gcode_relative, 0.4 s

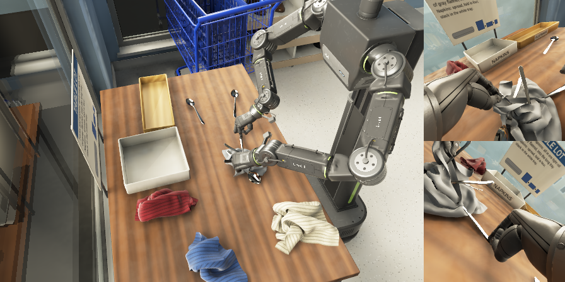R 451 -52 812, 15 8 -99, 99 1 15, 0, tips 18 37 67, 15 39 104, 5 36 62, -9 34 55, -19 32 51. L 516 131 877, -9 -41 -91, -97 26 -2, 0, tips 13 -36 103, 18 -41 105, 4 -38 105, -11 -38 102, -23 -39 91. Base. Camera 789 919 1906, -14 -66 -74, -97 24 -3

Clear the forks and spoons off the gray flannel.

T1 G91 G1 X0.1 Y0.4 Z0.0
T2 G91 G1 X3.3 Y22.4 Z-3.3
